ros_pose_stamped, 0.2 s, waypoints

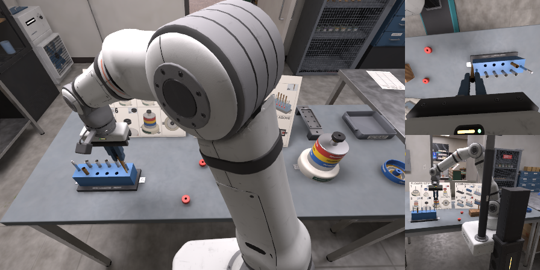R 378 377 200, 0 -1 -100, 4 100 -1, 10. Base. Camera 3 145 684, 68 -4 -73, -6 -100 0
pose: {position: {x: 0.3779, y: 0.3774, z: 0.2004}, orientation: {x: 0.021, y: 1.000, z: -0.003, w: 0.001}}
gripper: {position: 0.0104}
base: {forward: 0.0000, left: 0.0000, turn_left: 0.000}

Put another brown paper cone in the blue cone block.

pose: {position: {x: 0.3883, y: 0.4305, z: 0.2031}, orientation: {x: 0.021, y: 1.000, z: 0.000, w: 0.001}}
gripper: {position: 0.0084}
base: {forward: 0.0000, left: 0.0000, turn_left: -0.001}
